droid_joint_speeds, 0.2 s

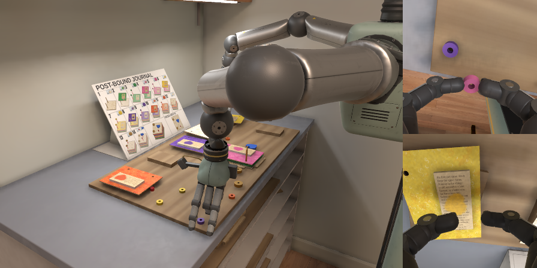R joints 105 31 -127 66 -68 24 23, 649 -320 939, 0 1 -100, -23 97 1, 23, tips 0 -21 129, 23 103 129, 0 19 131, -23 102 129. L joints 112 76 -126 132 -76 -6 -117, 356 359 905, 0 0 -100, 16 -99 0, 14, tips 0 18 129, 23 -91 138, 0 -13 131, -23 -93 137. Torso joints 749. Base. Camera 49 948 1373, 47 -80 -37, -86 -51 1

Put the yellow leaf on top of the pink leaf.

[-0.08, -0.05, -0.13, -0.47, 0.01, 0.18, -0.30, 0.82, 0.000, 0.000, 0.000, 0.000, 0.000, 0.000, 0.000, 0.000, 0.000, 0.000, 0.000, 0.000, 0.00, 0.01, 0.00, 0.00, 0.00, 0.00, -0.01, 1.00, 0.000, 0.000, 0.000, 0.000, 0.000, 0.000, 0.000, 0.000, 0.000, 0.000, 0.000, 0.000, 0.000, 0.000, 0.000, 0.00]
